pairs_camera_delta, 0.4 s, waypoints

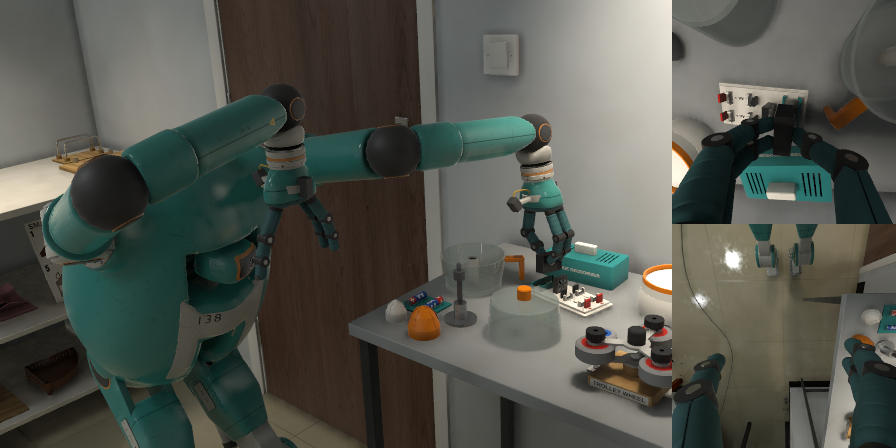R -63 49 1195, 8 94 33, 69 -29 66, 126, tips 0 -75 146, 12 74 147, -12 74 147. L 407 56 1452, 19 96 21, -52 -8 85, 15, tips 0 15 145, 12 -16 147, -12 -17 146. Base. Camera 643, -8 -94 -33

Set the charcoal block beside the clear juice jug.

R: position x=+0 y=+1 z=+0 | L: position x=-2 y=-3 z=+2 rotation rx=-1.3 ry=-0.1 rz=+0.5 grip=-15 thumb thumb_x=+0 thumb_y=-14 thumb_z=-5 index index_x=+0 index_y=+11 index_z=-4 middle middle_x=+0 middle_y=+11 middle_z=-4 | base forward=+0 left=+0 turn_left=+0.0
